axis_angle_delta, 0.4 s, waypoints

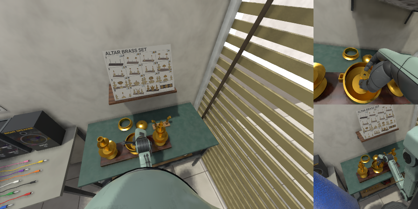R 514 61 159, 12 36 -93, 95 -33 0, 19, tips 20 29 148, 21 82 149, 8 52 88, -14 49 78. Base. Head -12 46. Camera 108 -17 936, 67 -15 -72, -21 -98 0

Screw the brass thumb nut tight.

position: -0.1 0.1 0.0; rotation: -0.02 0.01 1.00 0.6; gripper: 1.7; thumb: -0.1 -0.3 0.0; index: -0.1 0.3 0.1; middle: 0.0 -0.1 0.2; ring: 0.0 0.0 0.2
base: 0.0 0.0 0.0
head: 0.1 0.4
